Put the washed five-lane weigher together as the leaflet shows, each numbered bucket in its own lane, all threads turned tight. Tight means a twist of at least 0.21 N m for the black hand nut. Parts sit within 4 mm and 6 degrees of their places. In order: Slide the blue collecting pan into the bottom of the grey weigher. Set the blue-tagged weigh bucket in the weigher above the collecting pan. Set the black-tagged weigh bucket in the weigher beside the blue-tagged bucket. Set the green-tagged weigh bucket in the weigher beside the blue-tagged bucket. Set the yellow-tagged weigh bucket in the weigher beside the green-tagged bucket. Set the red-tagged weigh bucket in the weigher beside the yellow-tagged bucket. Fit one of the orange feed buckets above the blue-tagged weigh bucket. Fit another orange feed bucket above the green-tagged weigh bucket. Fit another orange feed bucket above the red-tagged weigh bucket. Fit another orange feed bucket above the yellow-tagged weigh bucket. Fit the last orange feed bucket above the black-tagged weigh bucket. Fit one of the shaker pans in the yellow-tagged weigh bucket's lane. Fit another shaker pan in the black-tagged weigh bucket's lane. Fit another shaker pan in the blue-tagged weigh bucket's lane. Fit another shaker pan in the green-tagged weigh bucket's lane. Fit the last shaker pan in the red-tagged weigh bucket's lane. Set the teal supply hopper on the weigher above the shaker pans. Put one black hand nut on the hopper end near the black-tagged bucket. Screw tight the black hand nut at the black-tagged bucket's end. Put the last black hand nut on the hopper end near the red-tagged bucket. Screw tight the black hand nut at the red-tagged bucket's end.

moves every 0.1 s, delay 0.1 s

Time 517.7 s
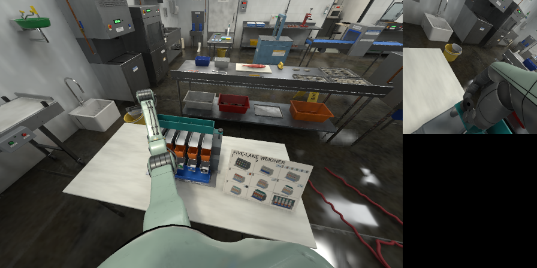C545 R422640423499600500463499593009t513536649i528575650m508553584r487550575e466617323 E467545

Ri496487496
Rt503500499i495501500
Rt501497499i498503500
Rt500495500i499505500
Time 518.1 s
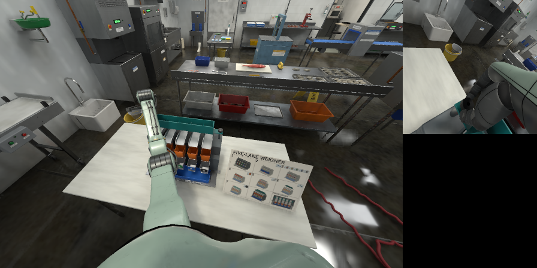C545 R422640423499600500463499593013t520534648i521578650m508553584r487550575e466617323 E467545

Rt498497500i503503500
Rt491500500i509500500
Rt485505500i515496500
Rt484508500i515492500
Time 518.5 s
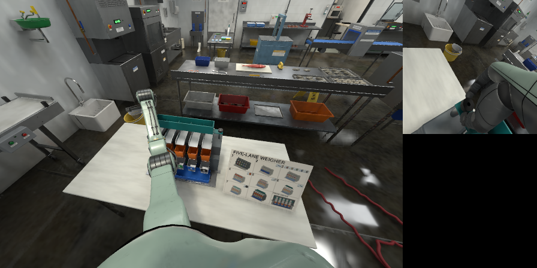C545 R422640423499600500463499593017t514531648i527580650m508553584r487550575e466617323 E467545

Rt490509500i509491500
Rt500511499i500490498
Rt508513499i494487497
Rt511513498i493487496
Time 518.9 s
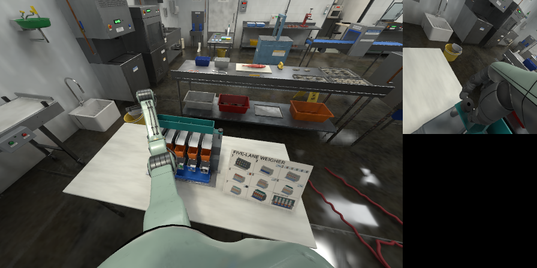C545 R422640423499600500463499593000t503542648i537570650m508553584r487550575e466617323 E467545

Rt511507499i494491497
Rt512507499
Rt513507498i494491496
Rt513508498i493491496
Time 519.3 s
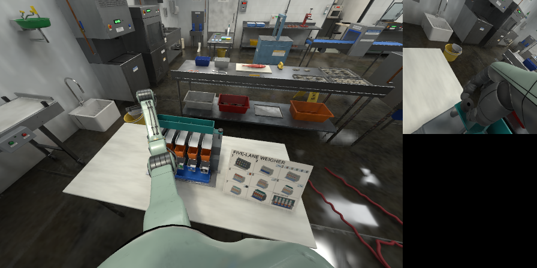C545 R422640423499600500463499593002t506541648i535571650m508553584r487550575e466617323 E467545

Rt513509497i492491496
Rt514510497i493490496
Rt513512496i494488496
Rt512514496i496487496
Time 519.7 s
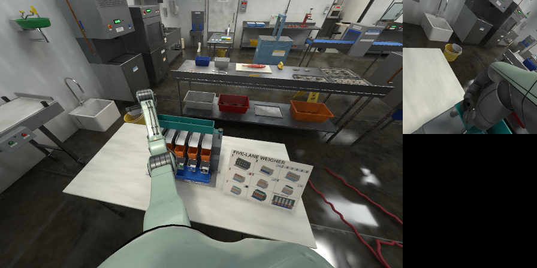C545 R422640423499600500463499593010t515536649i526576650m508553584r487550575e466617323 E467545

Ri497487496
Rt503499499i497502499
Rt502496499i499505499
Rt500496499
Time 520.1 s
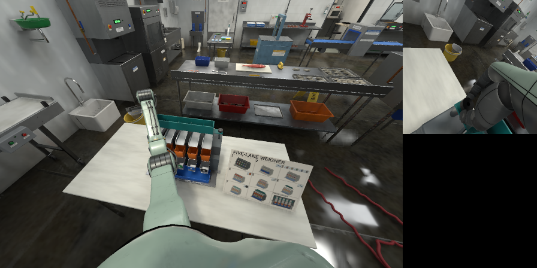C545 R422640423499600500463499593013t519533649i521578650m508553584r487550575e466617323 E467545

Rt494498500i506502500
Rt487503500i513498500
Rt483508500i516493500
Rt487510500i512491500
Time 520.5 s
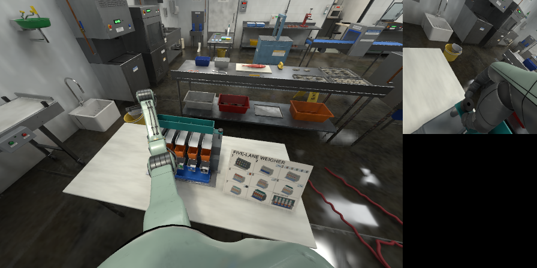C545 R422640423499600500463499593015t511532648i530580650m508553584r487550575e466617323 E467545

Rt496510500i504491500
Rt505512499i496488498
Rt511513498i493486496
Rt512508500i494489497
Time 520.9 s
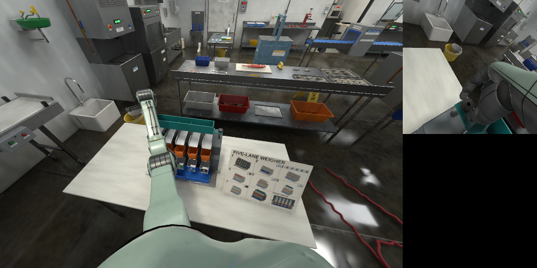C545 R422640423499600500463499593000t503542648i537570650m508553584r487550575e466617323 E467545

Rt512508499
Rt512508499i493491496
Rt513508498i493491496
Rt514509497i492490495
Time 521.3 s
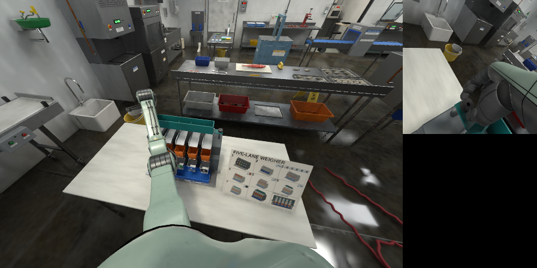C545 R422640423499600500463499593003t506540649i534572650m508553584r487550575e466617323 E467545

Rt515510496i493490495
Rt515511496i493489495
Rt514513496i494487496
Ri496486496
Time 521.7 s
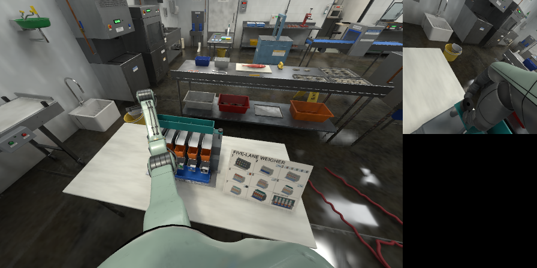C545 R422640423499600500463499593011t516535648i524577650m508553584r487550575e466617323 E467545

Rt504500500i496500500
Rt501497500i498503500
Rt500496500i500504500
Rt497497499i504502499
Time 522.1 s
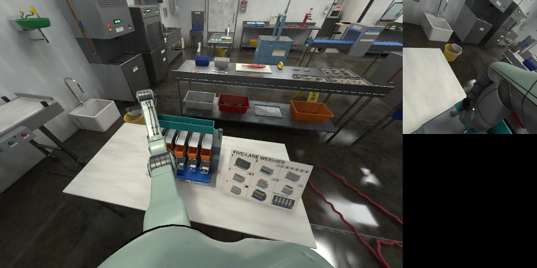C545 R422640423499600500463499593016t520532649i521580650m508553584r487550575e466617323 E467545

Rt490501499i511499499
Rt484506500i515495500
Rt484509500i514492500
Rt492509500i507491500
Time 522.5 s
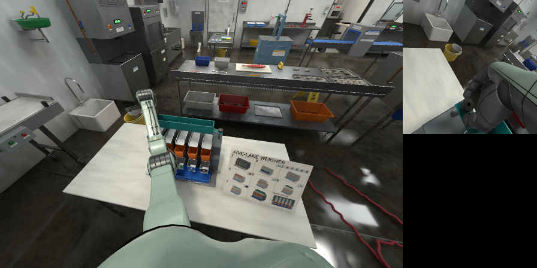C545 R422640423499600500463499593013t507534648i534578650m508553584r487550575e466617323 E467545

Rt502511499i499489498
Rt509513499i493487497
Rt511513498i493487496
Rt512508499i494491497
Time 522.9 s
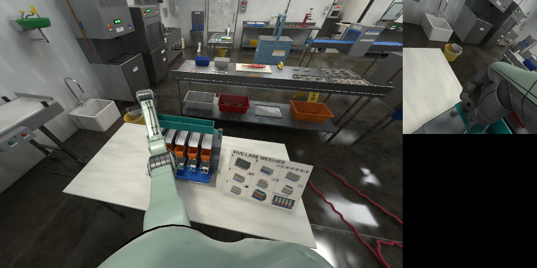C545 R422640423499600500463499593000t504542648i536570650m508553584r487550575e466617323 E467545

hold
Rt513507498i494491496
Rt513509498i493490496
Rt513509497i492490496
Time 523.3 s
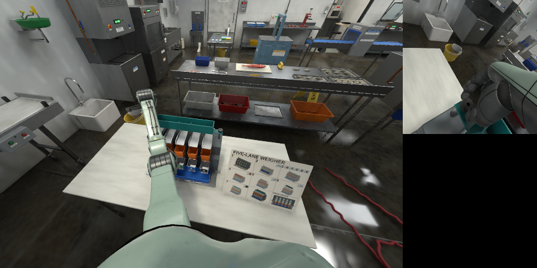C545 R422640423499600500463499593004t508539648i534572650m508553584r487550575e466617323 E467545

Rt513511496i492489495
Rt512512496i493488496
Rt511514496
Ri498487496
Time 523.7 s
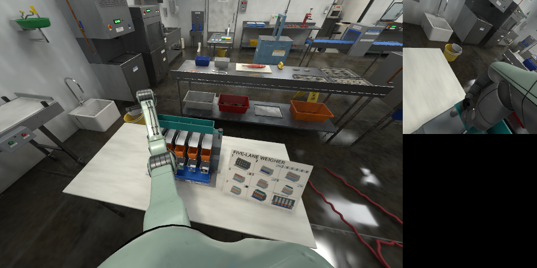C545 R422640423499600500463499593011t517535649i523576650m508553584r487550575e466617323 E467545

Rt502498499i499503499
Rt500495499i499505499
Rt498496499i502505500
Rt492499500i508502500
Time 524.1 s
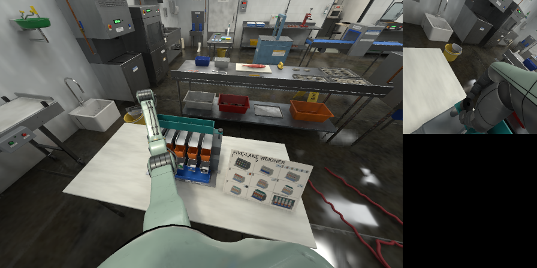C545 R422640423499600500463499593015t520532648i521580649m508553584r487550575e466617323 E467545

R500500500t486504500i514497500
Rt483508500i515492500
Rt488509500i510491500
Rt498510500i502490499
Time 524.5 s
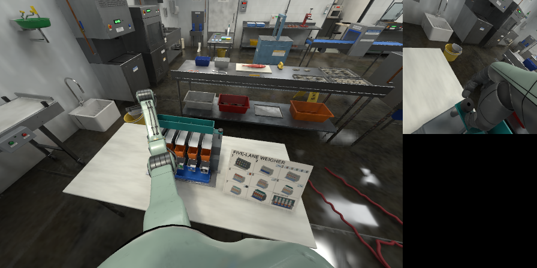C545 R422640423499600500463499593010t504536648i537576650m508553584r487550575e466617323 E467545

Rt507512499i495488497
Rt511513498i493487496
Rt512508499i494490497
Ri495491497
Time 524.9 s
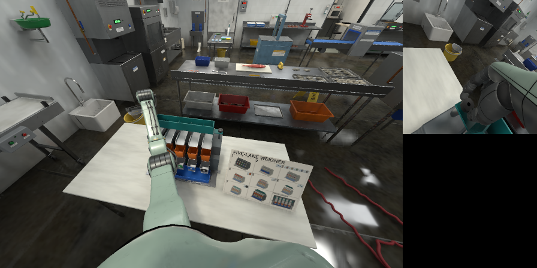C545 R422640423499600500463499593000t504543648i536570649m508553584r487550575e466617323 E467545

Rt512507499i494491497
Rt513508498i493491496
Rt514509497i492491496
Rt515510497i493490496
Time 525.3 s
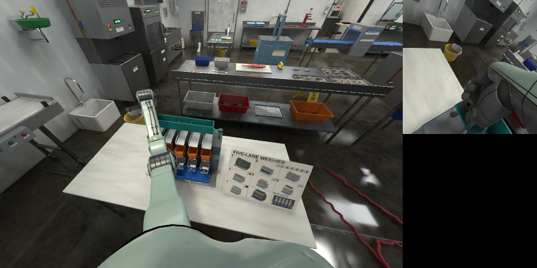C545 R422640423499600500463499593006t508539648i532573650m508553584r487550575e466617323 E467545

Rt514512496i494489496
Rt513514496i495488496
hold
Rt504500499i496501499
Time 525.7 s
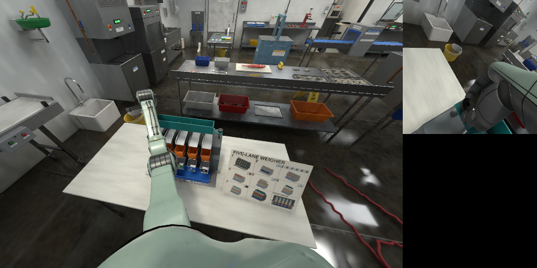C545 R422640423499600500463499593012t518534649i522577650m508553584r487550575e466617323 E467545

Rt502497499i498504500
Rt501496499i500504500
Rt496498500i505502500
Rt489502500i512499500
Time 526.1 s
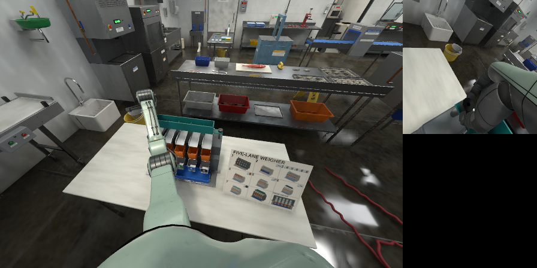C545 R422640423499600500463499593017t520531648i521580650m508553584r487550575e466617323 E467545

Rt484507500i516494500
Rt485509500i514492500
Rt494510500i506491499
Rt503512499i497489498
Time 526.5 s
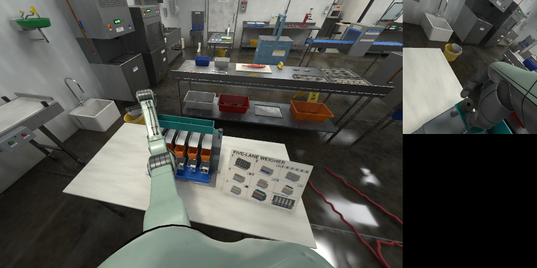C545 R422640423499600500463499593008t502537648i539574650m508553584r487550575e466617323 E467545

Rt510514498i492486496
Rt512509499i493489497
Ri494490497
Rt513508499i494490496
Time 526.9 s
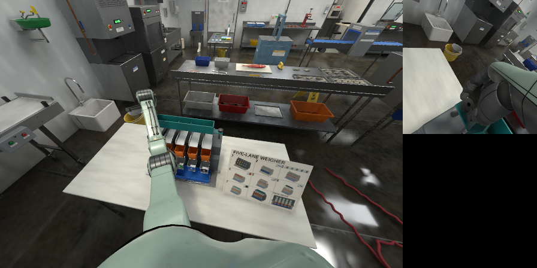C545 R422640423499600500463499593003t505541648i536571650m508553584r487550575e466617323 E467545

Rt513509498i493490496
Rt514510497i493490495
Rt514511496i493489495
Rt513512496i493488495
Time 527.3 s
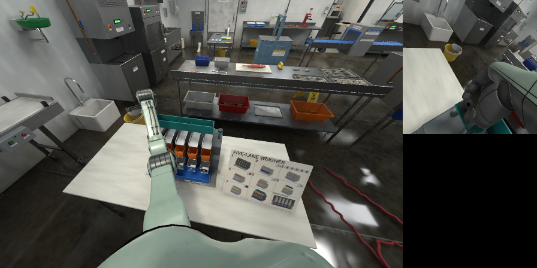C545 R422640423499600500463499593008t511537649i530575650m508553584r487550575e466617323 E467545

Rt512513496i494487496
Ri496487496
Rt503500499i497501500
Rt501497499i499503500
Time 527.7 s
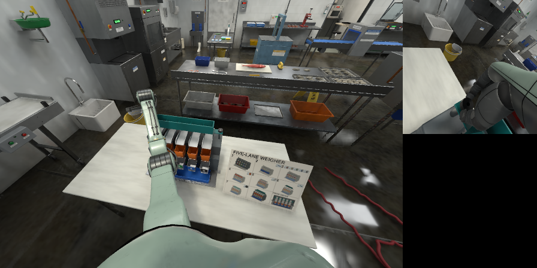C545 R422640423499600500463499593011t520535649i522577650m508553584r487550575e466617323 E467545

Rt500496500i499505500
Rt497497500i502503500
Rt491500500i509500500
Rt485504500i515495500
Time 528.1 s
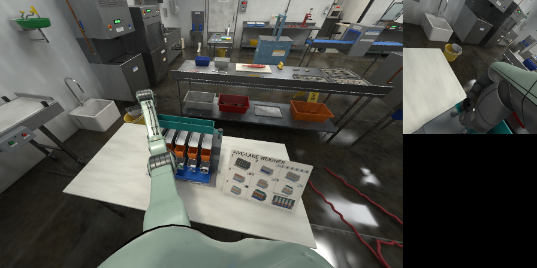C545 R422640423499600500463499593017t517531648i524581650m508553584r487550575e466617323 E467545

Rt484508500i516492500
Rt490509500i509492500
Rt499511499i500490498
Rt508513499i494487497
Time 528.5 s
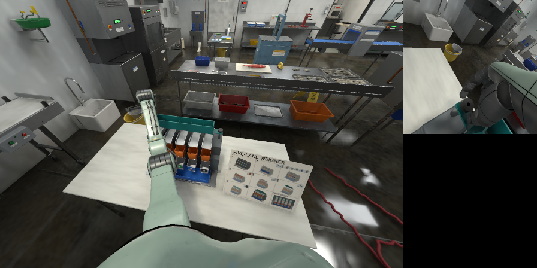C545 R422640423499600500463499593003t502541648i538571650m508553584r487550575e466617323 E467545

Rt511513498i493487496
Rt511508499i494491497
Rt512507499
Rt513507498i494492496
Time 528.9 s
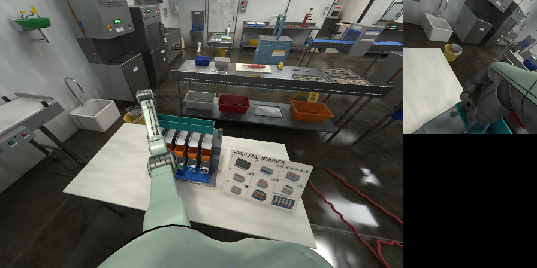C545 R422640423499600500463499593001t506541648i535570650m508553584r487550575e466617323 E467545

Rt513508498i493491496
Rt513509497i492491496
Rt513511497i492490496
Rt513512496i494489496
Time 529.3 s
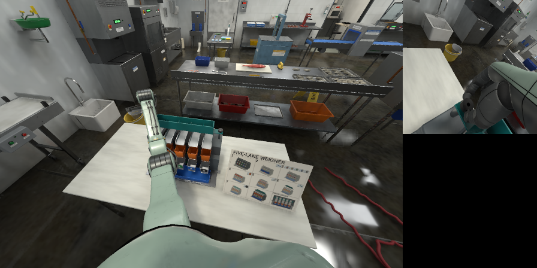C545 R422640423499600500463499593008t511537649i529574650m508553584r487550575e466617323 E467545

Rt512514496i496488496
Ri498487496
R500500499t503499499i497502499
Rt501496499i498505500
